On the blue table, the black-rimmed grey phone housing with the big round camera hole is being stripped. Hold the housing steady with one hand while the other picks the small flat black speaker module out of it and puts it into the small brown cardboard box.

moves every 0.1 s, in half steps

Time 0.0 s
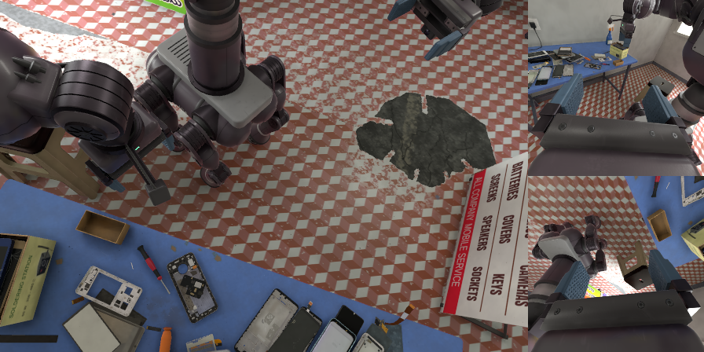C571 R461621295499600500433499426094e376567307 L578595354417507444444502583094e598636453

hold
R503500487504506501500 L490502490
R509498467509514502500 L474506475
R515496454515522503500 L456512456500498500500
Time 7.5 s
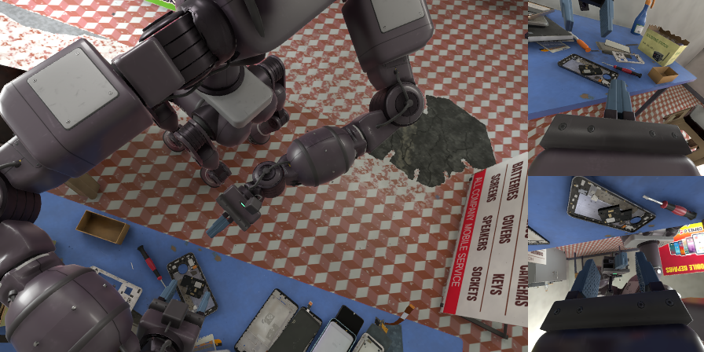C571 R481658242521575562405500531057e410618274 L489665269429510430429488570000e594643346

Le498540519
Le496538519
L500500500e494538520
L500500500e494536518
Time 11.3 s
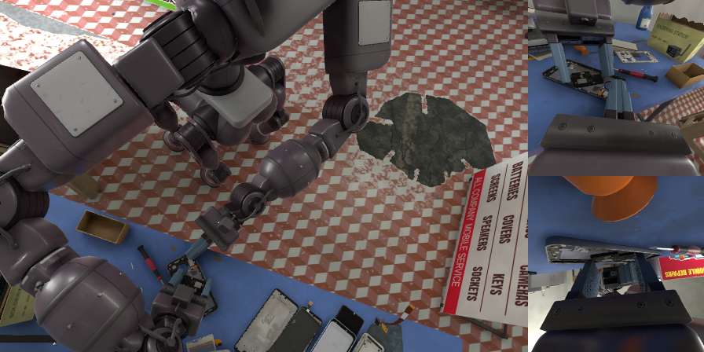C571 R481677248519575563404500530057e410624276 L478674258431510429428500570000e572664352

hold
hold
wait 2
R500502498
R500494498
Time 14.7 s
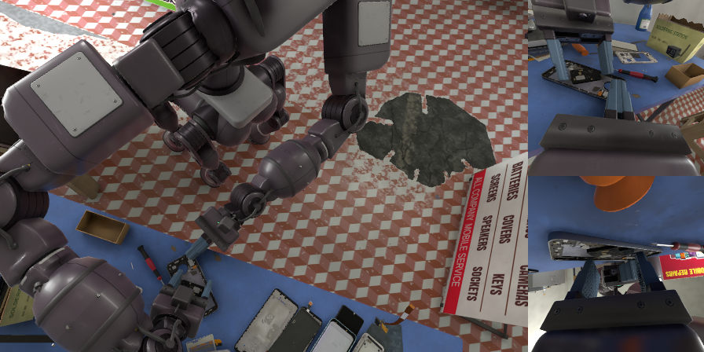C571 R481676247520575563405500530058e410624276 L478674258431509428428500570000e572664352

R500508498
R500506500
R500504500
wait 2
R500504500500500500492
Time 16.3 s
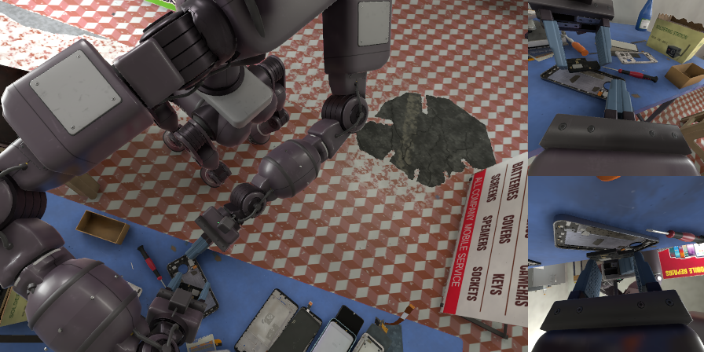C571 R481670246520575563405500530052e410622276 L478674258431509429428500570000e572665352

R496476493
R499494496
hold
hold
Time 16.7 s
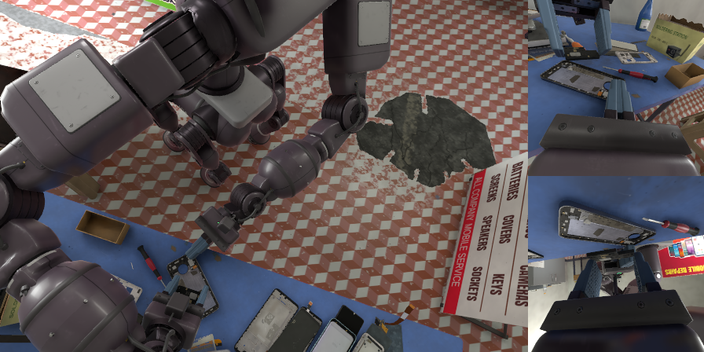C571 R480667244520575563405500530052e410621275 L478674258431509429428500570000e572664352

R482492510
R462482522504500499500
R441478537507500496500
R426478547509498496500e446490561
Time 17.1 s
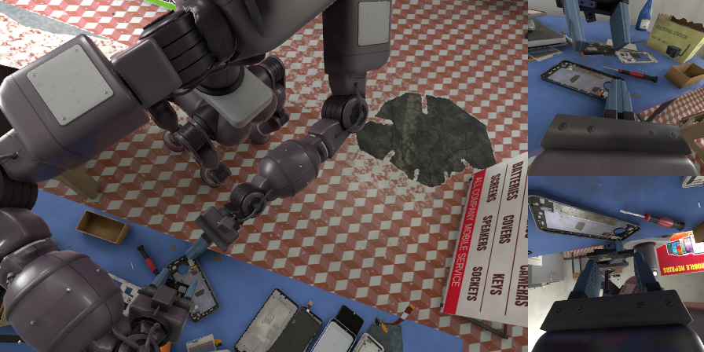C571 R473664249521574564405500530052e404622282 L478674258431509429428500570000e572664352

R415482553512498497500e444452563
R412486556514498497500e447428560
R412492556513500495500e455422559
R412498556513500495500e465420555
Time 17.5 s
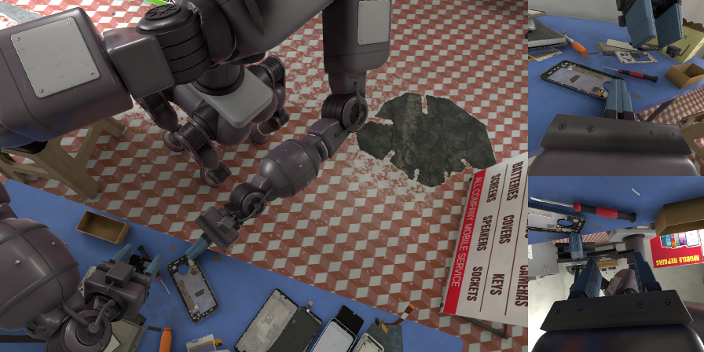C571 R454660261522567571405500530052e393610295 L478674258431509429428500570000e572664353

R415504553514498497500e472436553
R420506548510498498500e474468553
R437508538508500498500e479488545
R456508526e489482527
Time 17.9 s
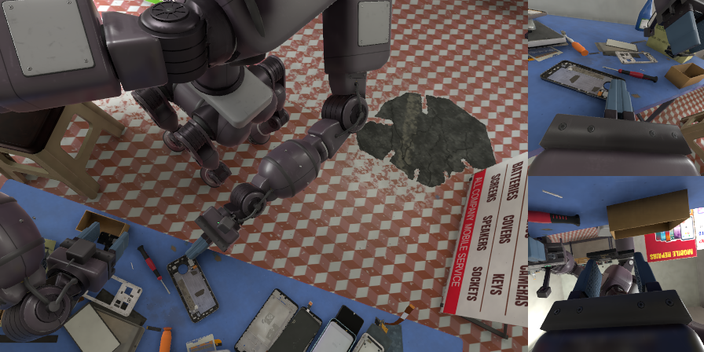C571 R438661272524561576404501530052e387601306 L478674258431509428428500570000e572664352

R478506513e499474506
Re503476495
hold
R500502498
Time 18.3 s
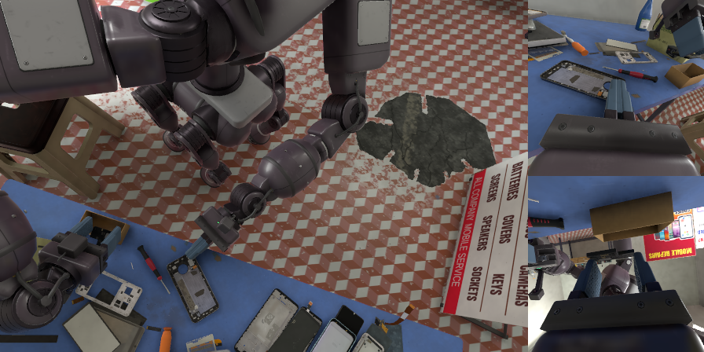C571 R435661273524561576404500530052e387597307 L478674258431509429428500570000e572664353

hold
hold
R489502515
R480506531
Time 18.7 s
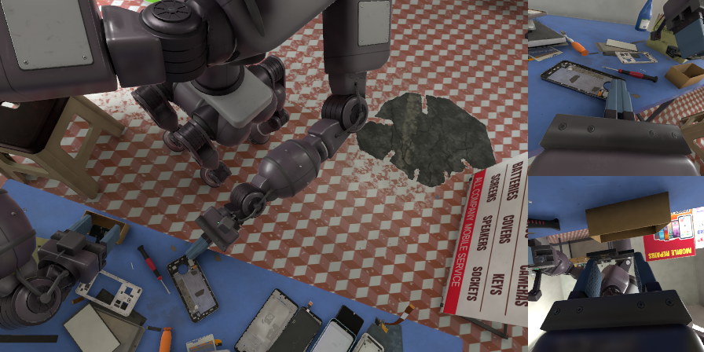C571 R433662275523560576404500530052e386597308 L478674258431509429428500570000e572664353

R477510534
R483514524
R488518513
R495518505
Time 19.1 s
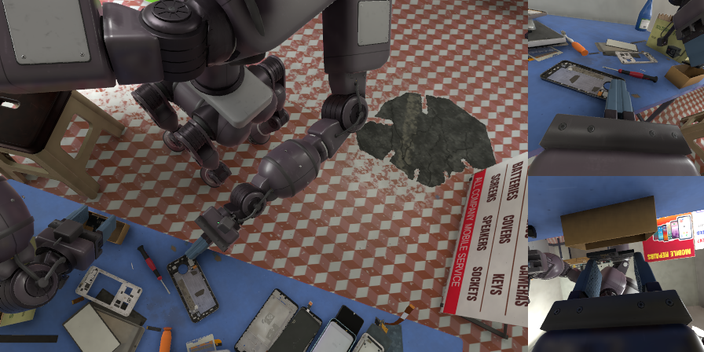C571 R430665280524560576404500530052e384597313 L478674258431509429428500570000e572664353

R498520502e503502493
R500520500
R500518498
R500518498
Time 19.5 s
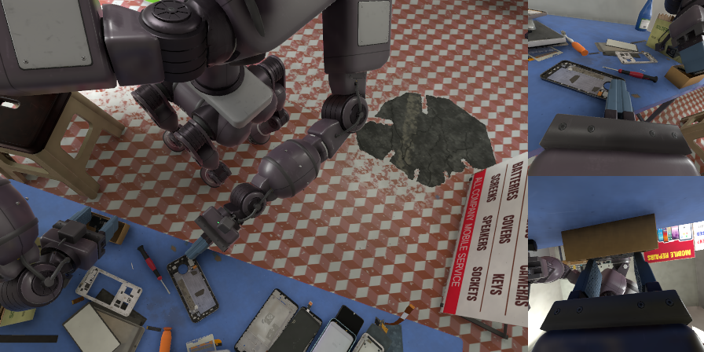C571 R430669280524560576404500530052e385598312 L478674258431509429428500570000e572664352

R500518500
R500518500
R500512498
hold
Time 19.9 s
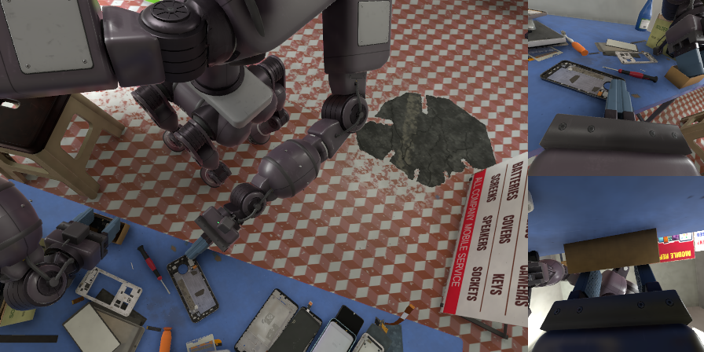C571 R430672280524560576404500530052e385600311 L478674258431509429428500570000e572664352

hold
hold
R500500500500500500505
hold
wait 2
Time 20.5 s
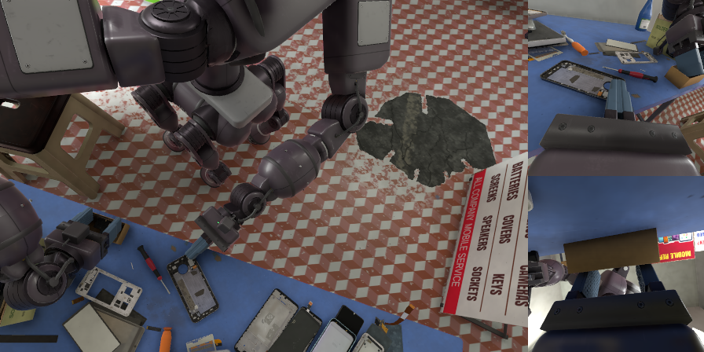C571 R430672280524561576404500529057e385600311 L478674258431509429428500570000e572664352

R500496500 L502502500
R500486500 L502490500
R500470500 L505472503502500500540
R500452500 L510456510
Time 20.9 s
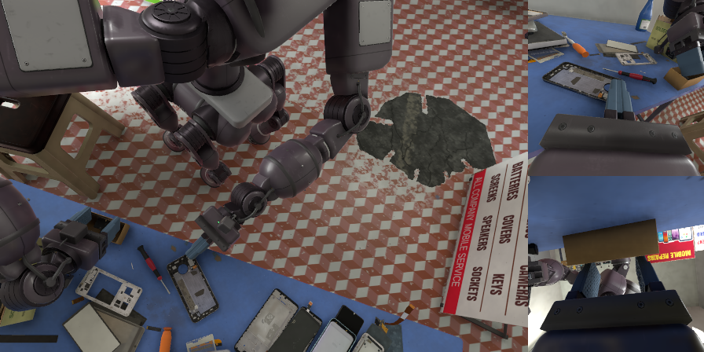C571 R430668280524561576404500530057e385599313 L479671259431510429428500570000e574663351

R500442498 L518452519
R499438494502500500500e500470510 L526454527
R498444492e501472506 L526462527
R498458492e502480502 L521472522
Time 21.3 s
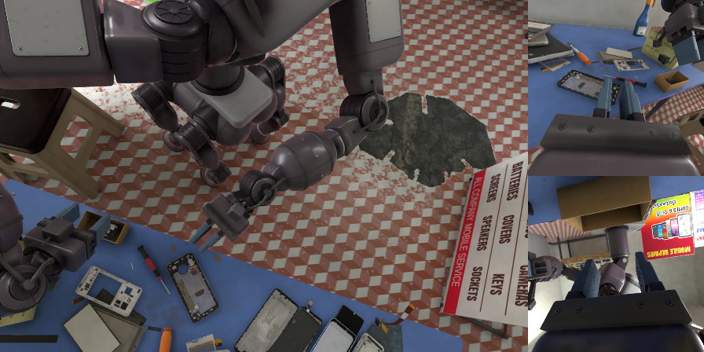C571 R430656279524560576404500530057e384593315 L484662264431510429428500570023e583659351

R499474494 L513484514
R499490496
R500498498 L502500500
hold
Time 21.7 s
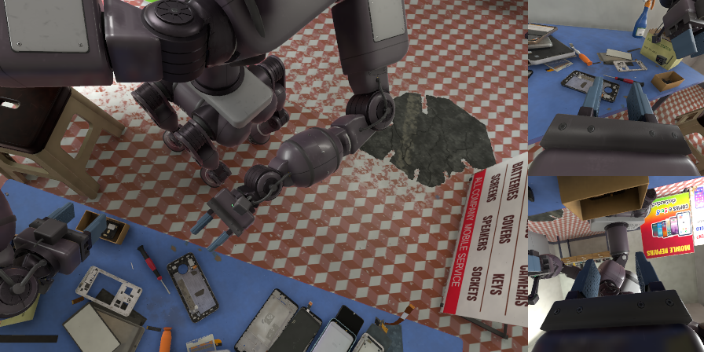C571 R429652278524560576404500530057e384592315 L485660265431510429428500570040e586658351

hold
hold
hold
hold
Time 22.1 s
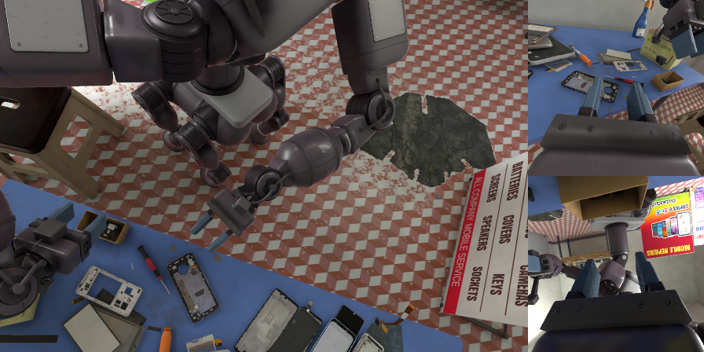C571 R429652278524560576404500530057e384592315 L485659265431510429428500570040e586658351

hold
hold
